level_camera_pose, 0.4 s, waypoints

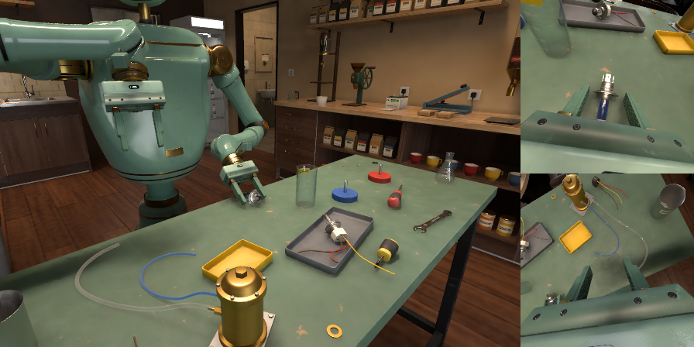R -237 139 570, 19 91 -37, -88 0 -47, 56. L -23 370 810, 47 60 -65, -81 1 -58, 62. Base. Camera 392, 0 34 94, 100 0 0
R441535392519591463412500453056 L494593452547560435419501442062 B500500500

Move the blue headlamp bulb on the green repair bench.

L494587453547560435419501442062
